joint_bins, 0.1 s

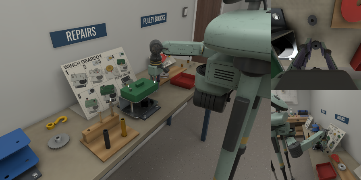R joints 83 100 -78 122 -75 95 -141, 596 -142 53, 0 0 -100, 3 -100 0, 27. Torso joints 572. Base. Camera 37 610 536, 62 -63 -47, -73 -68 -5

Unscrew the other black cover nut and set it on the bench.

128 126 124 129 124 126 129 49 128 128 128 128
